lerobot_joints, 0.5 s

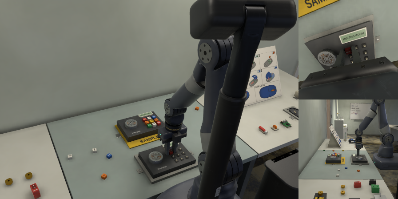R joints -1 21 124 0 35 2, 328 5 50, -1 0 -100, -1 -100 0, 23. Torso joints 499. Base. Camera -398 534 869, 73 -42 -54, -47 -88 5
{"j1.pos": -1.0, "j2.pos": 20.7, "j3.pos": 124.2, "j4.pos": -0.1, "j5.pos": 35.5, "j6.pos": 1.8, "grip.pos": 21, "t1.pos": 499.2, "forward.pos": 0.0, "left.pos": 0.0, "turn_left.pos": 0.0}

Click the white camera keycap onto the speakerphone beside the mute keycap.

{"j1.pos": -11.3, "j2.pos": 19.9, "j3.pos": 117.4, "j4.pos": -0.2, "j5.pos": 43.2, "j6.pos": 0.7, "grip.pos": 31, "t1.pos": 499.2, "forward.pos": 0.0, "left.pos": 0.1, "turn_left.pos": 0.0}
